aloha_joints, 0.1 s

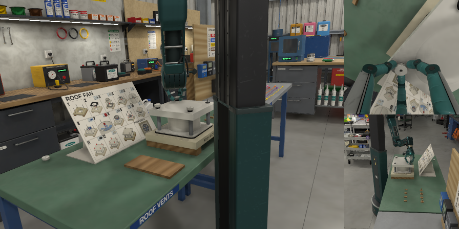R joints 94 19 99 -17 -82 -157, 16 -452 990, 0 0 -100, 51 86 0, 28, tips 0 -22 153, 19 11 152, -19 11 153. Torso joints 805. Base. Camera 190 777 1233, -11 -96 -26, -99 13 -6
[1.643, 0.335, 1.724, -0.291, -1.425, -2.733, 0.19, 0.000, -0.022, 0.153, 0.019, 0.011, 0.152, -0.019, 0.011, 0.153, 0.805, 0.000, 0.000, 0.000]

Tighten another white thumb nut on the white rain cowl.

[1.590, 0.386, 1.642, -0.536, -1.566, -2.343, 0.16, 0.000, -0.019, 0.151, 0.015, 0.009, 0.151, -0.017, 0.010, 0.151, 0.805, 0.000, 0.000, 0.000]
